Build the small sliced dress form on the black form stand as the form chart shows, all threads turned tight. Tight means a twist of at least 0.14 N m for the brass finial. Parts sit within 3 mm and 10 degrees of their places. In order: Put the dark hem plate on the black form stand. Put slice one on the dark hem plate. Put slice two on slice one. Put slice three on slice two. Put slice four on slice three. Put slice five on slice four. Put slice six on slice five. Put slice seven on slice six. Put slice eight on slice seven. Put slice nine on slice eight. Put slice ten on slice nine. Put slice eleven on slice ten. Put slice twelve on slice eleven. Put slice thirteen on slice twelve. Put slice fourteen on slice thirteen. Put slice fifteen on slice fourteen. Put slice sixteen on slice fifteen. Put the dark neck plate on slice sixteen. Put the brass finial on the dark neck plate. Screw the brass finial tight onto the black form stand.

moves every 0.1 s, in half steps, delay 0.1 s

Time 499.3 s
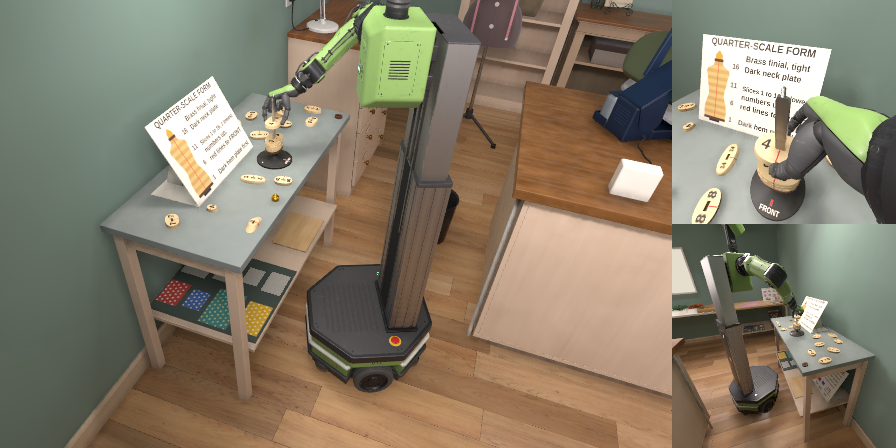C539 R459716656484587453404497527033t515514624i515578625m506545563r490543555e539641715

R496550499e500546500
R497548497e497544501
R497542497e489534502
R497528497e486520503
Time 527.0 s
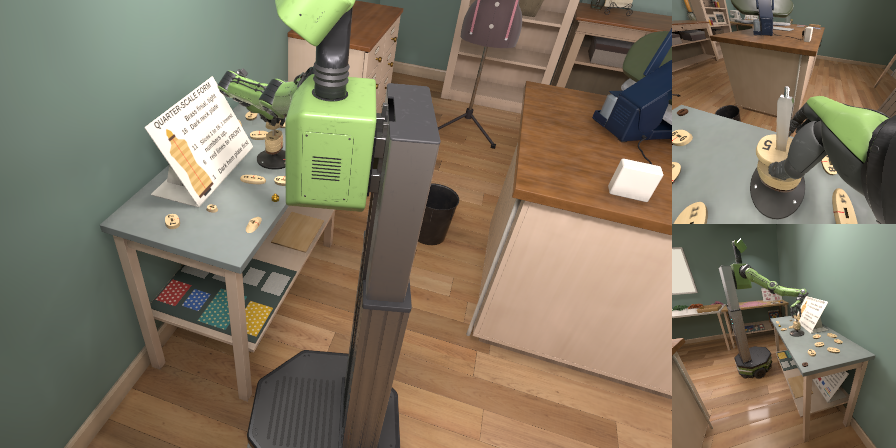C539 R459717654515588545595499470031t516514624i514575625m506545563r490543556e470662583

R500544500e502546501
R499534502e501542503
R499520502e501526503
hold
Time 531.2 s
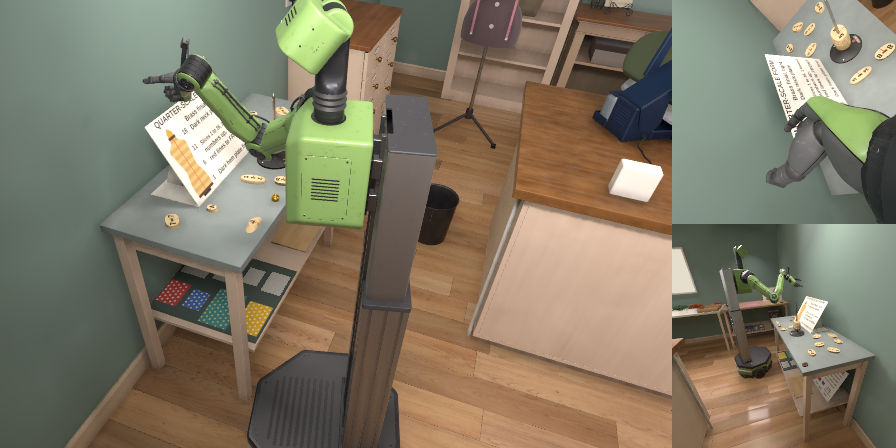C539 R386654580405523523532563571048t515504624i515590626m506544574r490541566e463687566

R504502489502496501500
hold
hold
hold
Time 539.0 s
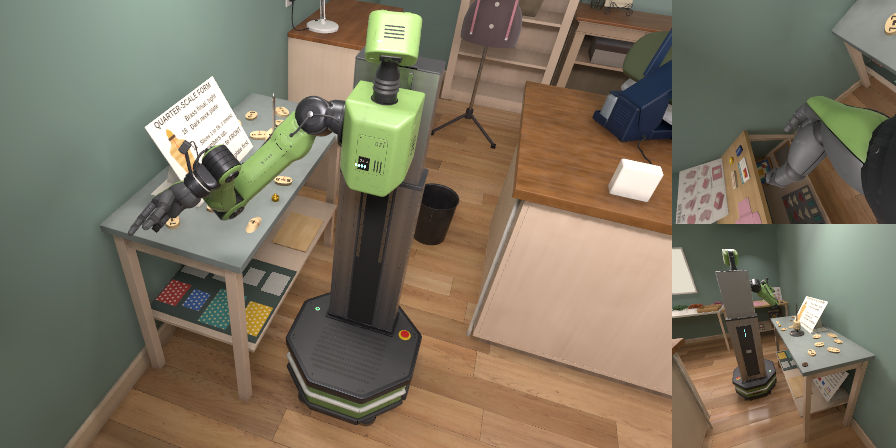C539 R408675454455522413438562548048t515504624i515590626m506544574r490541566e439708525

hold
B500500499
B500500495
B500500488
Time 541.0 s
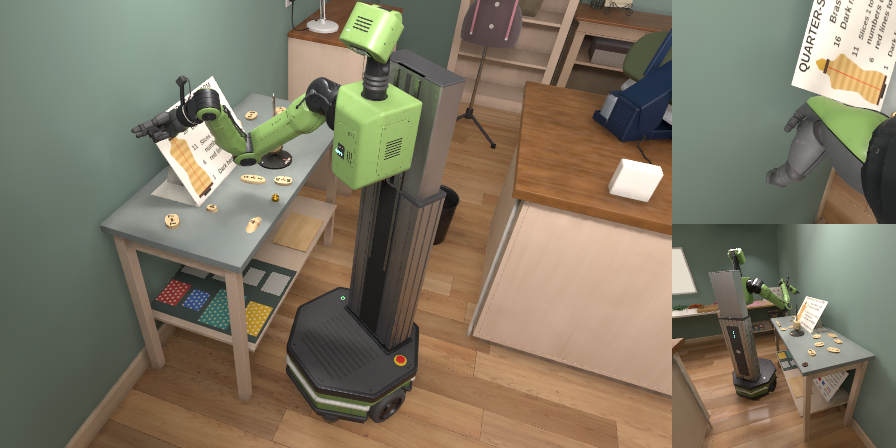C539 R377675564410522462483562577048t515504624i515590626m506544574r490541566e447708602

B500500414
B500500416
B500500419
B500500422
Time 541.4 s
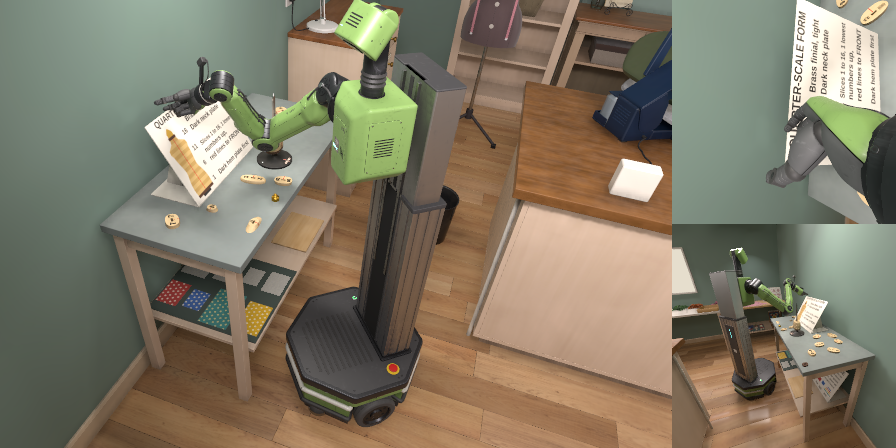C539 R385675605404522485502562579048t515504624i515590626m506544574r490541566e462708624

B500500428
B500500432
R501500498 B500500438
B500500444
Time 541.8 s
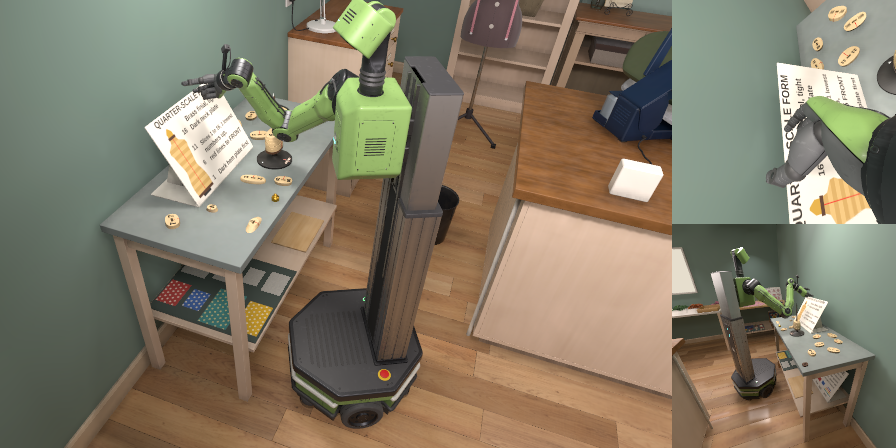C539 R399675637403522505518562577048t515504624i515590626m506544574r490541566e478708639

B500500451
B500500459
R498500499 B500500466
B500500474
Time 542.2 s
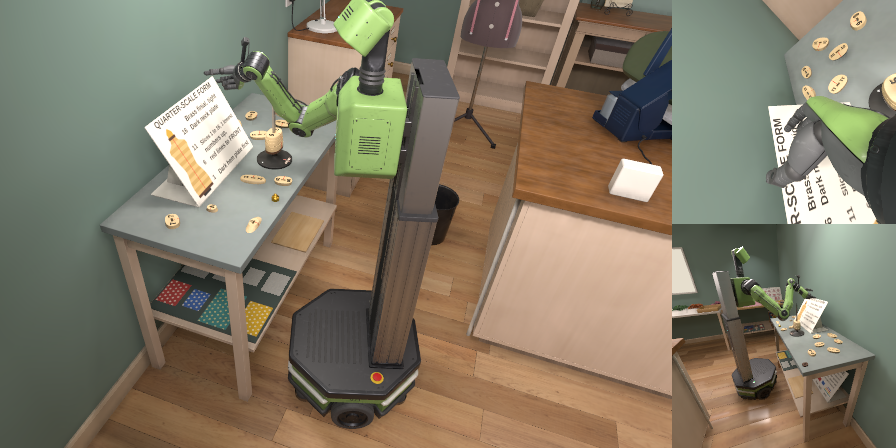C539 R412675656404522518528562573048t515504624i515590626m506544574r490541566e489708647

B500500482
R499500497 B500500491
hold
R499500497500500500500
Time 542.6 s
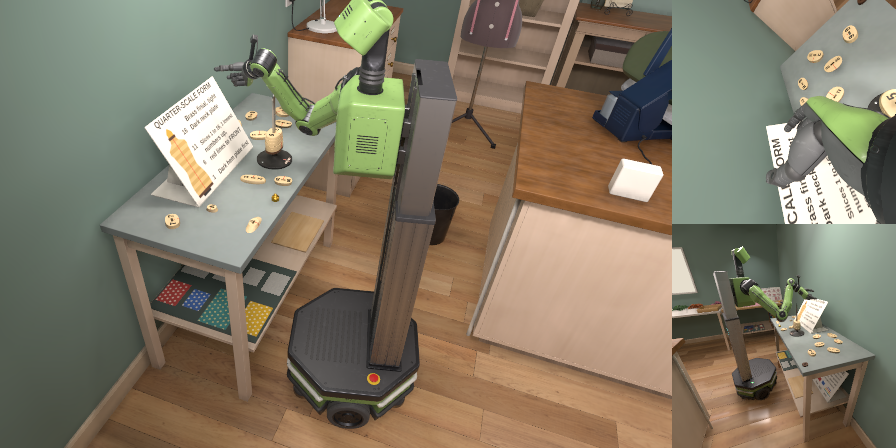C539 R416676662405522522531562572048t515504624i515590626m506544574r490541566e492708648

hold
R500498500
hold
hold
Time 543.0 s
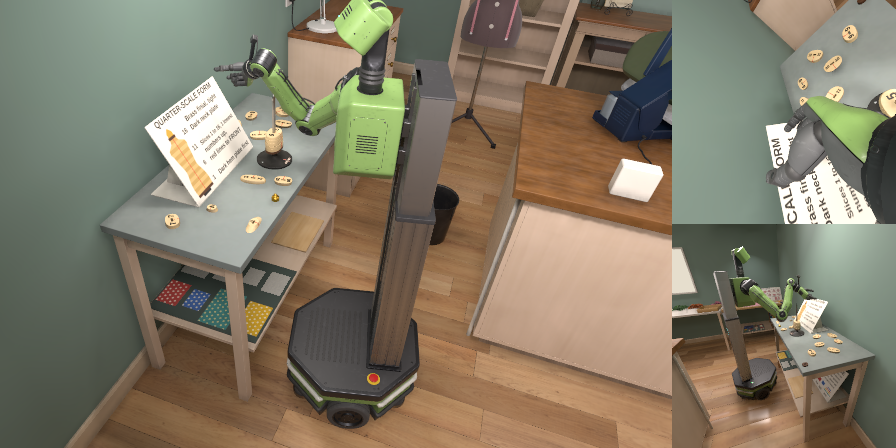C539 R416675661405522522531562572048t515504624i515590626m506544574r490541566e492708648

hold
R501490524503506497500
R501480552507512494500
R503476581507518492500
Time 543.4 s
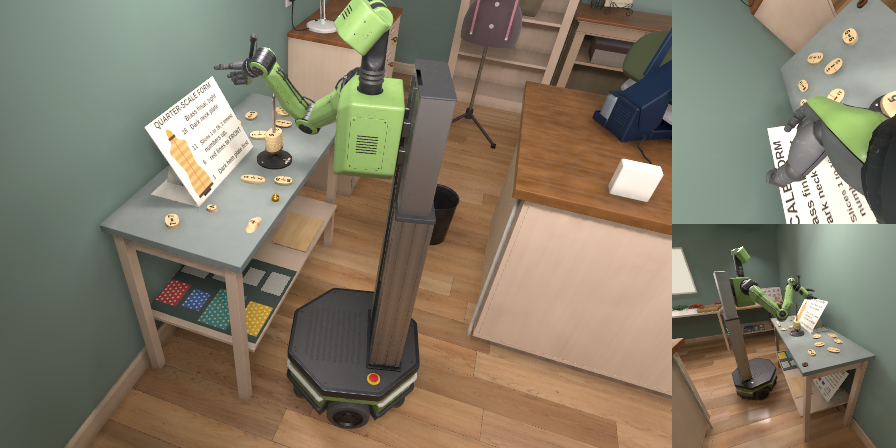C539 R416673666406524526535560572048t515504624i515590626m506544574r490541566e492706651

R507478599506522490500
R512484608503526486500
R518492608499528485500
R523504606495530485500
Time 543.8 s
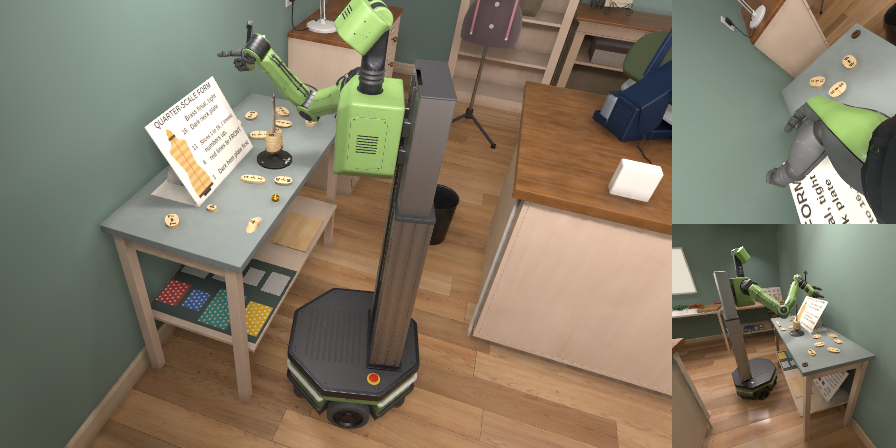C539 R418671688415531542553554566048t515504624i515590626m506544574r490541566e493697659

R530514604493530484500
R536526602489532483500
R540536597488532482500
R544544590485532483500
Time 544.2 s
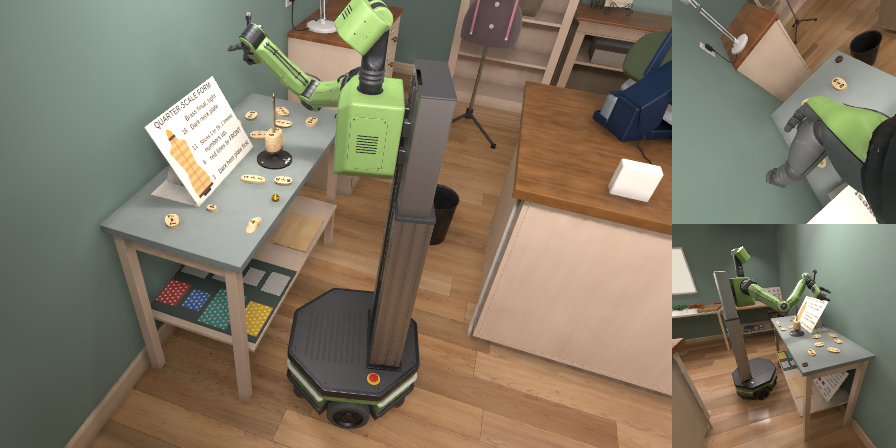C539 R425676710431544557572551548048t515504624i515590626m506544574r490541566e494690664

R548550581485532483500
R552558572483532483500
R556564567481530482500
R559568557481530482500
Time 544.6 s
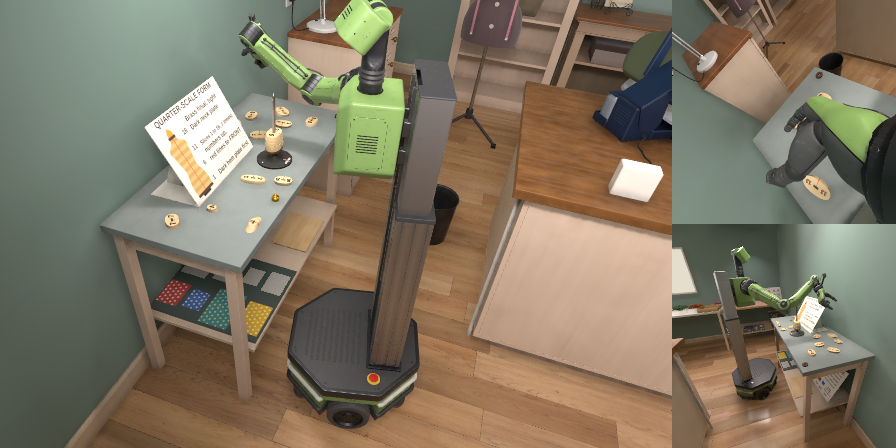C539 R436688726450559563586545525048t515504624i515590626m506544574r490541566e495687666

R561570547481530482500
R565574538481530482500
R567576532481530482500
R569578522479530481500
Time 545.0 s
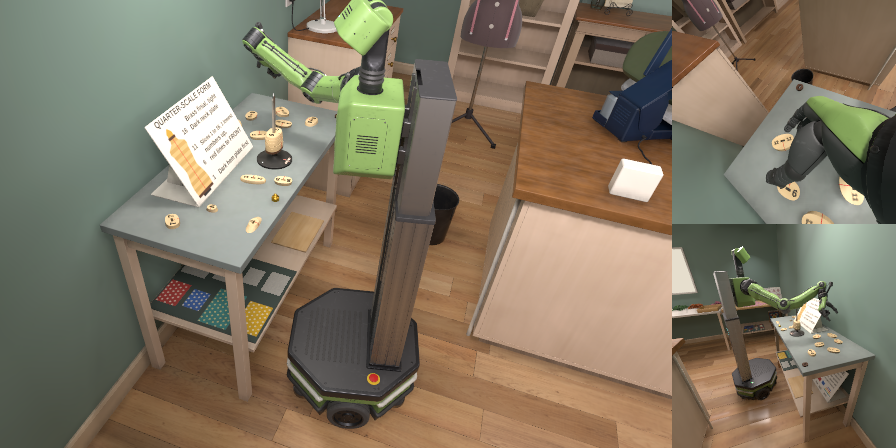C539 R450704735472573563593536500048t515504624i515590626m506544574r490541566e496686667

R570578514479530481500
R571580504479528481500
R572580498479528481500
R575578488480528479500
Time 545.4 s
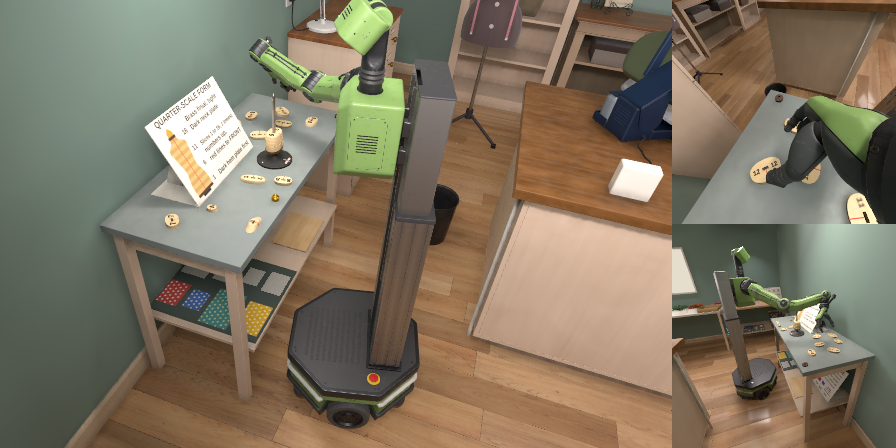C539 R466721736495584554595521476048t515504624i515590626m506544574r490541566e496685667

R576576482480526479500
R575574473480526479500
R572568468480524479500
R560556467483520483500
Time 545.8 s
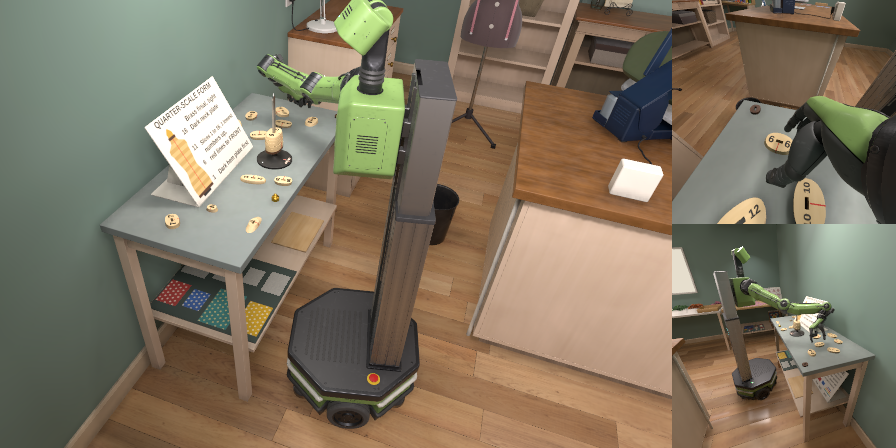C539 R482737731517590541590503457048t515504624i515590626m506544574r490541566e495687666

R543540472488514487500
R522520483494508493500
hold
hold
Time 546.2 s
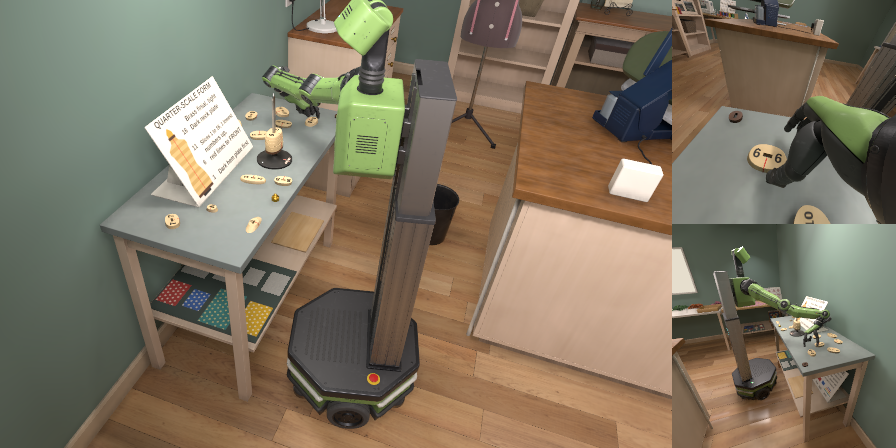C539 R488743727525591534587495451048t515504624i515590626m506544574r490541566e494687665

R501498498500500500500
R500500500
R501504503503498499500
R503510503505494498500
R506518507508492497500
R506526511509490499500
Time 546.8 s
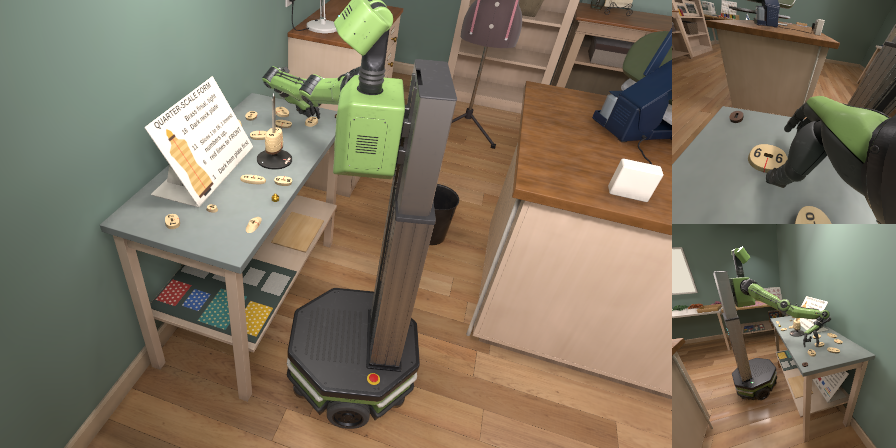C539 R488744728525589537588494453048t515504624i515590626m506544574r490541566e496690665

R508532514508492501500
R508532514506492502500
R508526512503494503500
R505520508
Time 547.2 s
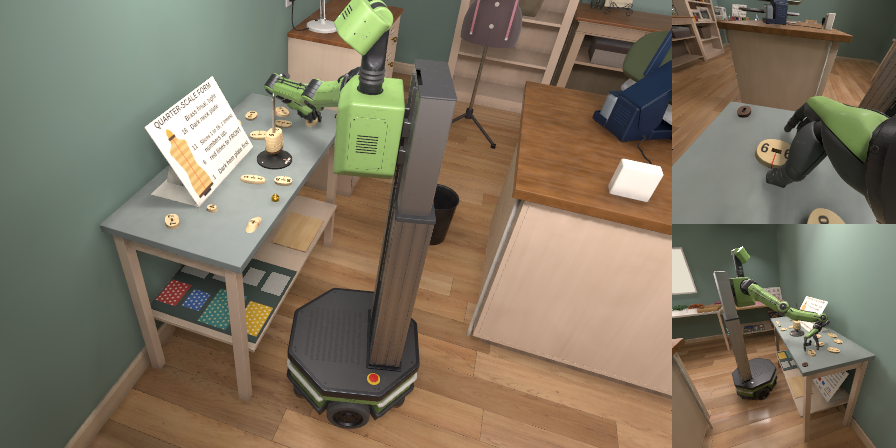C539 R490750731523588543591497458048t515504624i515590626m506544574r490541566e497692664

R502510505501498503500
hold
hold
hold
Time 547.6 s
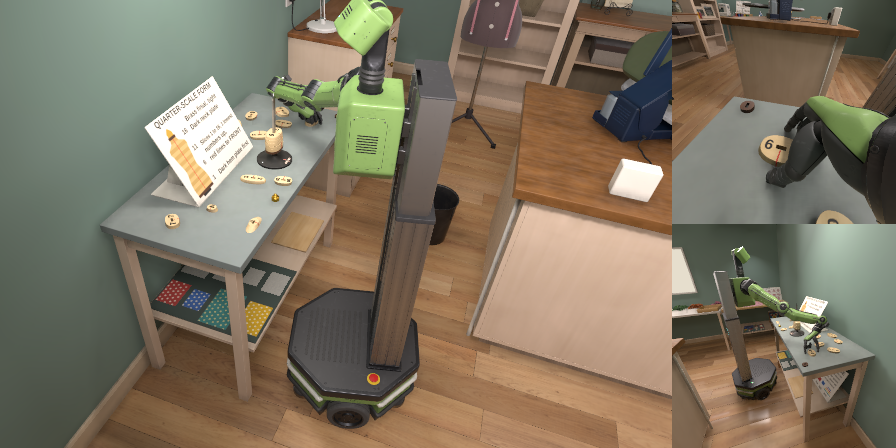C539 R491752732521588543591499459048t515504624i515590626m506544574r490541566e497692664

hold
hold
R499498497
hold
R499500497
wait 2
R500500500t500505500i500497499
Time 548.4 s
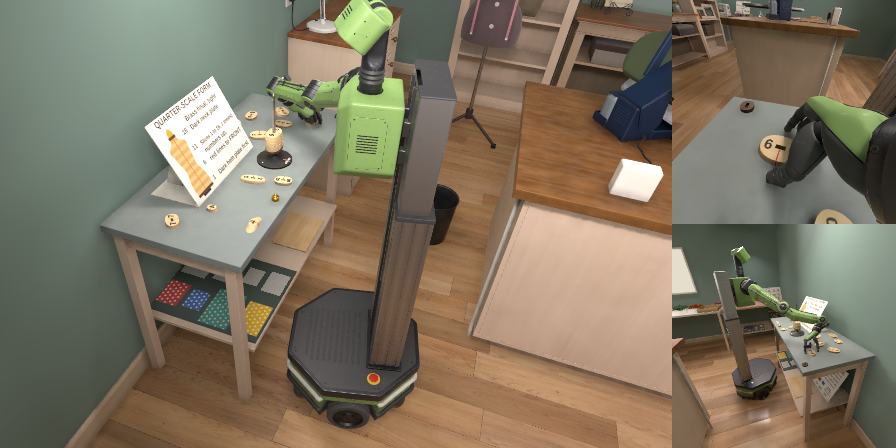C539 R490752732521588543591498459048t515504624i515590626m506544574r490541566e497692664

Rt500513500i500490499
Ri500489500
R500500500t500511500i500487500
Rt500509500i500488500
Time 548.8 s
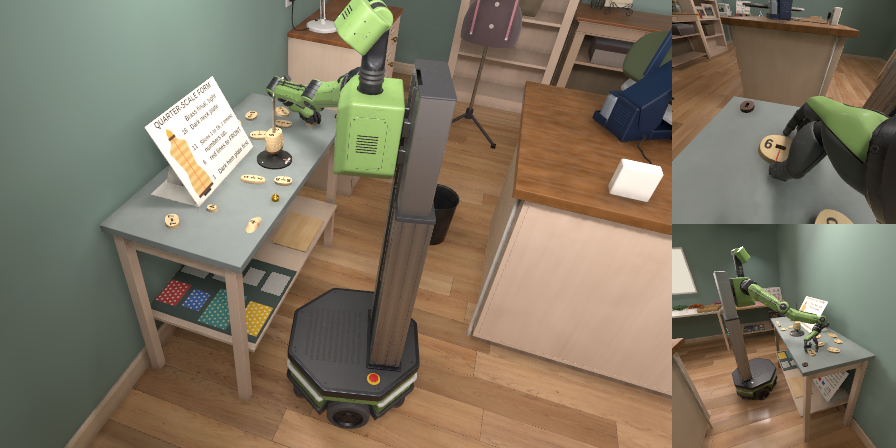C539 R490752732521588543591499459029t515516624i515577625m506544574r490541566e497692664

Rt500509500i500489500
Rt500500499i500498500
Rt500504499i501494499m500500498r500500498
Rt501509498i502490498m500500497r500500497
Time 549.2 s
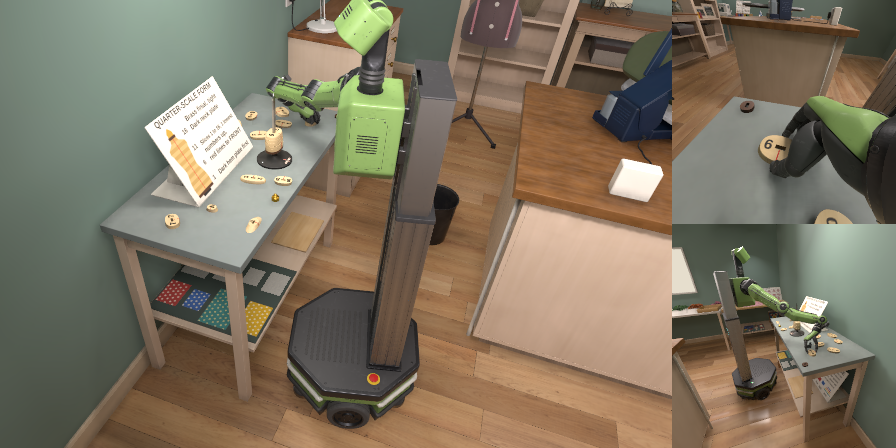C539 R490752732521588543591499459027t515517624i515574626m506544574r490541565e497692664

Rm500500497
Rt501513498i501488498m500500497r500500497
R500496500m500500497r500500497
R498474499499502497500m500500497
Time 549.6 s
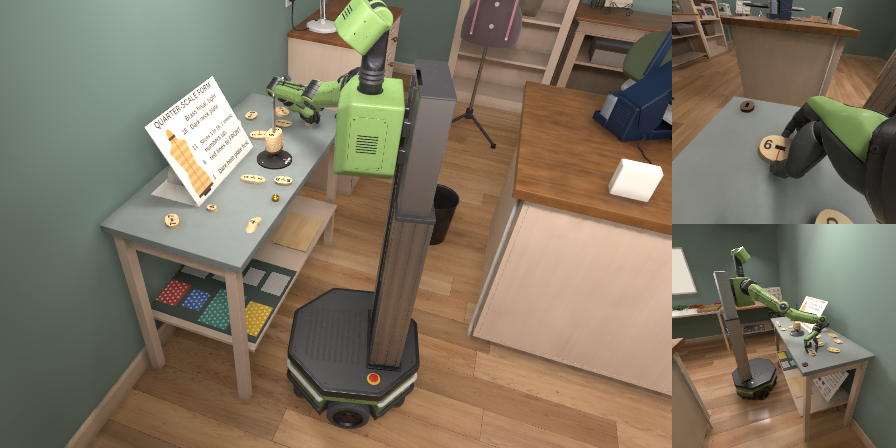C539 R490752732521588543591499459026t515517624i515574625m506544569r490541561e497692664

R495452502500500496500m500500497r500500497
R484454513505488498500
R473470526512474502500m500500497r500501497
R465484529515468506500
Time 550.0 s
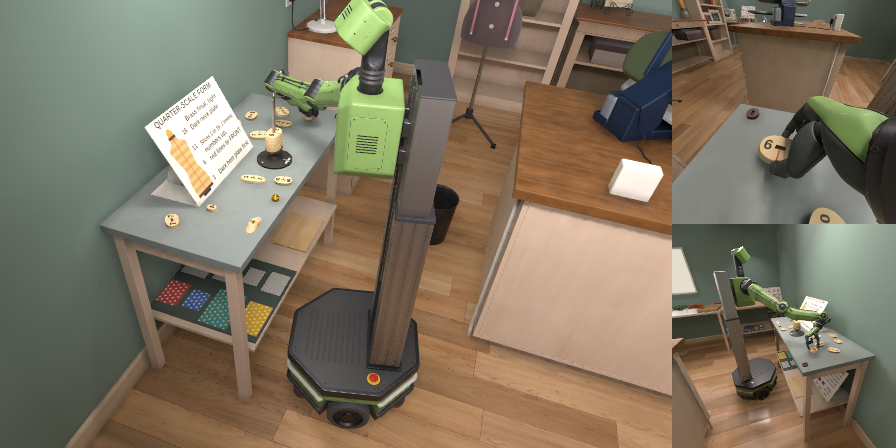C539 R487744735518586548594499467026t515518624i515574625m506544566r490541558e500693665

R464490527515466506500m500500497
R463492522516464504500m500501498r500501499
R462490520514464503500
R461490517513464505500
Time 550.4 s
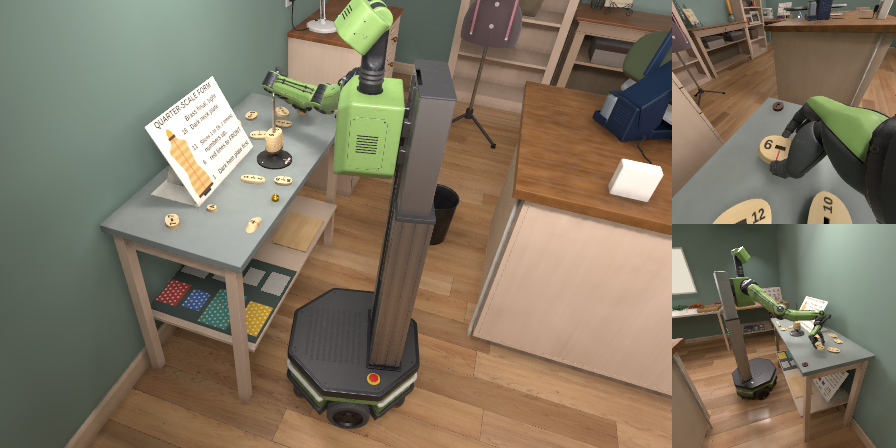C539 R479742740502581559600504491027t515518624i515574625m506545563r490542556e506696665

R460488515513466505500
R460488510514466503500
R461486506514464503500
R460486504514464503500
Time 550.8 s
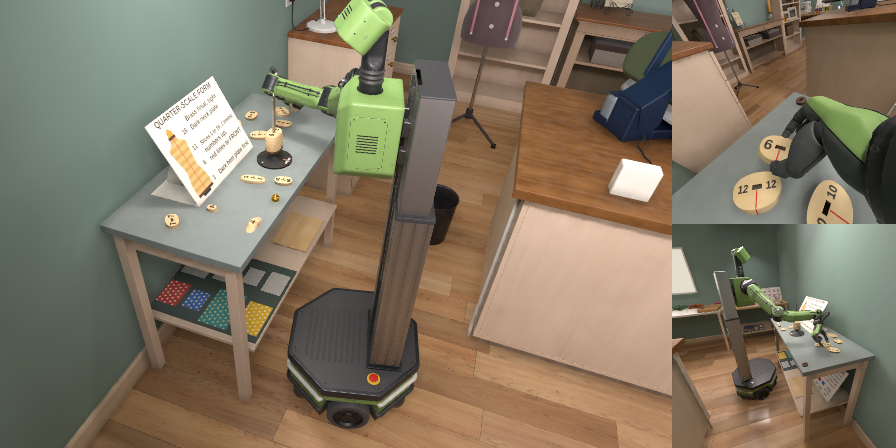C539 R470739743484575565598507517027t515518624i515574625m506545563r490542556e513698666

R458486499511464504500
R457484494512464502500
R456484492512464502500
R458482488512464502500
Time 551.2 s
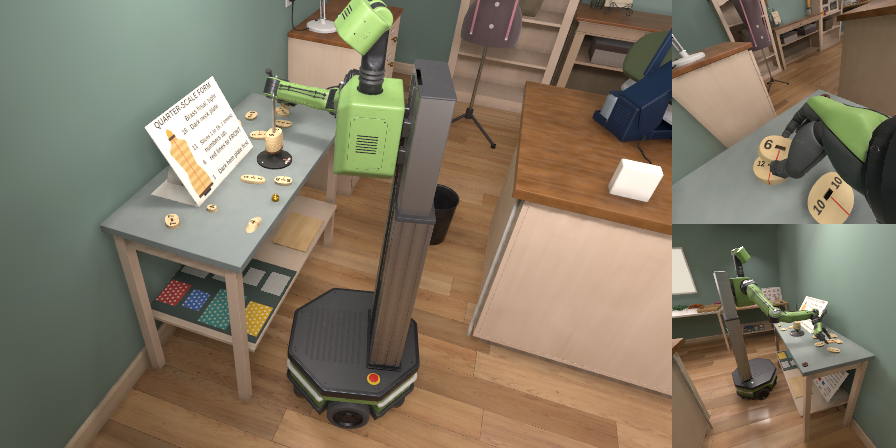C539 R461736742466569564591506542027t515518624i515574625m506545563r490542556e519699667

R457484483510464502500
R457482479510464502500
R456482474510464502500
R458482471510464502500
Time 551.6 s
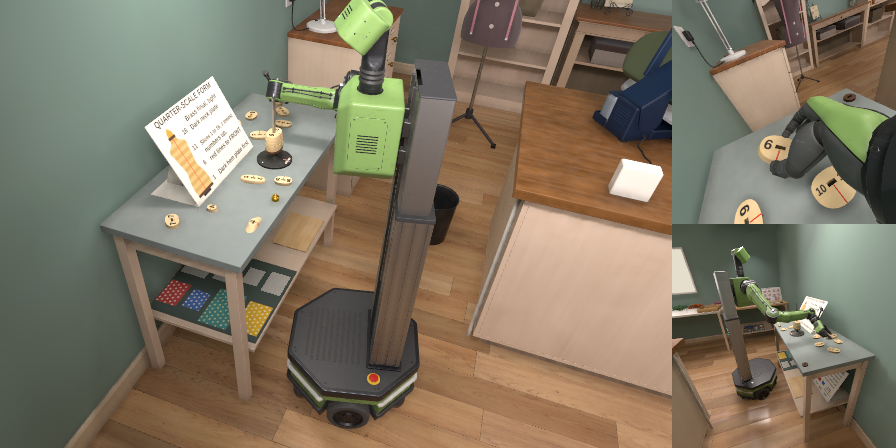C539 R451732737449564558577503564027t515518624i515574625m506545563r490542556e525697669

R457482466510464502500
R459482463508462501500
R458484458508462501500
R460484454506462500500
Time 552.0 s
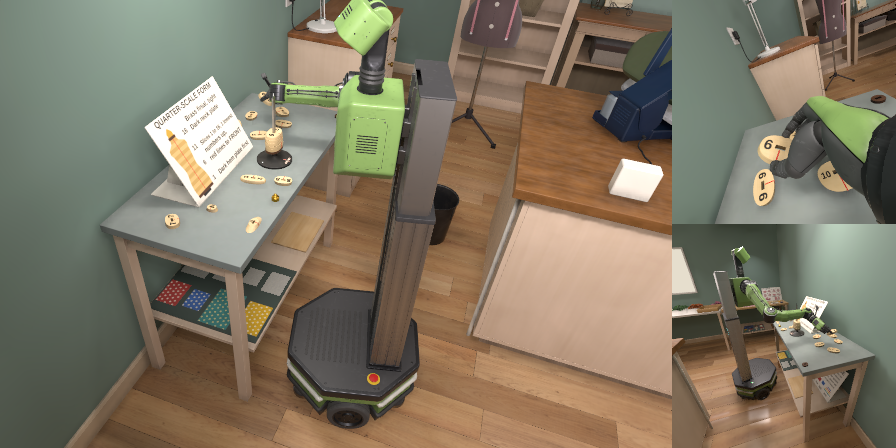C539 R442728729435560546557499582027t515518624i515574625m506545563r490542556e531694671

R461486451506464500500
R464486449506464500500
R465488446506462500500
R467488442504462500500
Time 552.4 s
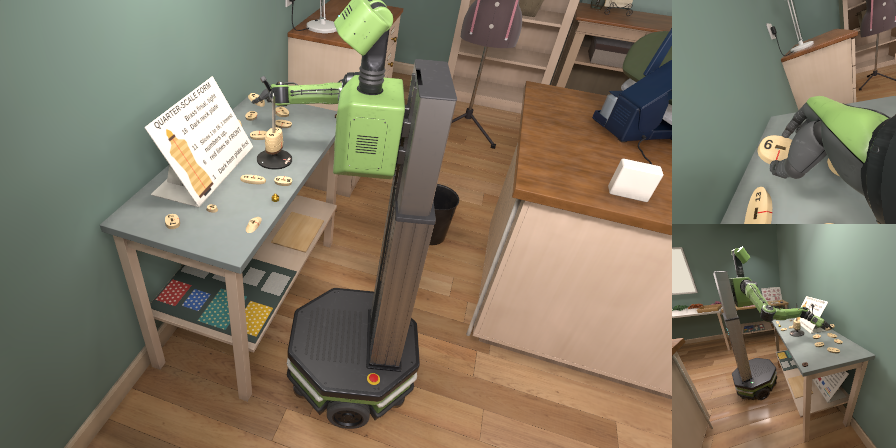C539 R434725718424558530534495594027t515518624i515574625m506545563r490542556e535689673

R469490441504464500500
R475492448503470499500
R483494461503478499500
R491498479500488500500
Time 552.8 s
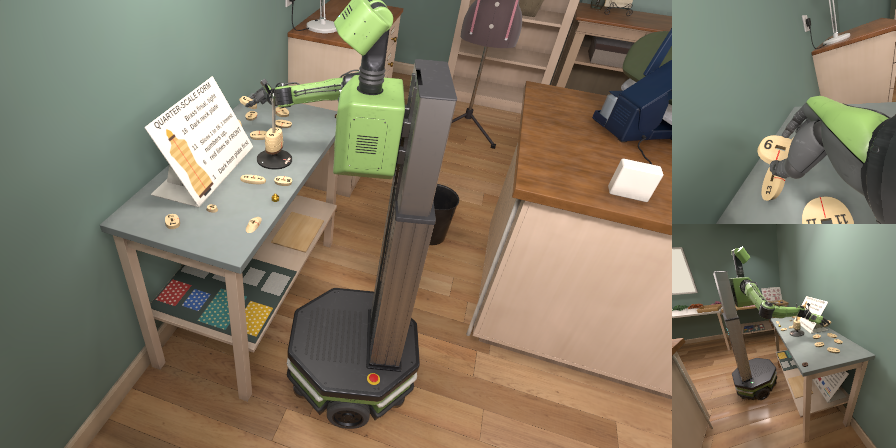C539 R429723707420558515513493599027t515518624i515574625m506545563r490542556e536684675

hold
hold
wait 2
B500500499
B500500490
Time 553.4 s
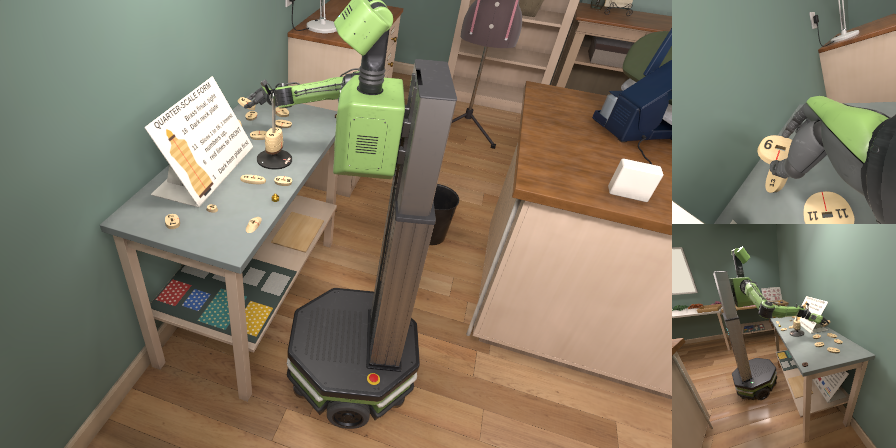C539 R429723706420558513511493599027t515518624i515574625m506545563r490542556e537684675

B500500475
R502500501 B500500456
R506498502 B500500442
B500500433
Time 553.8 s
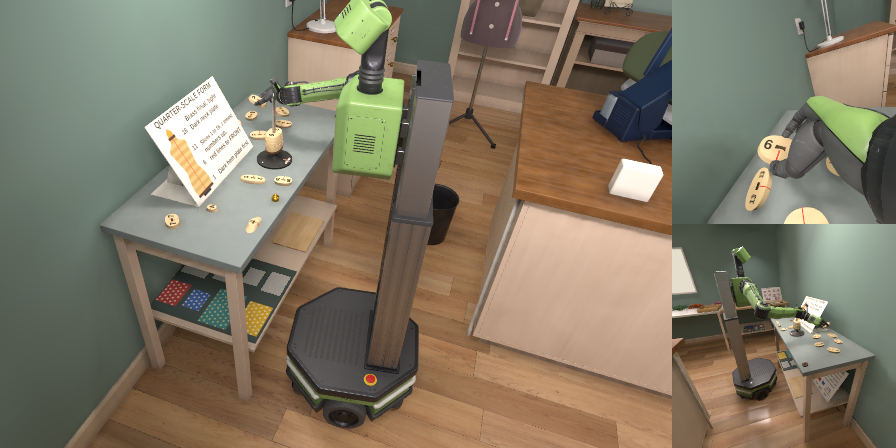C539 R446723718422558522522493597027t515518624i515574625m506545563r490542556e550683676

R503498499 B500500430
B500500433
B500500442
B500500456
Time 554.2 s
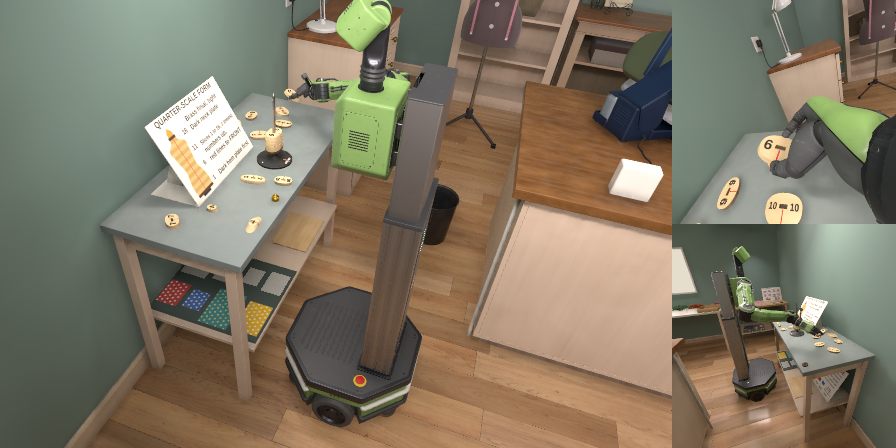C539 R480723734427558536540493591027t515518624i515574625m506545563r490542556e573682673

R498500499 B500500473
R496500499
R494500500
hold
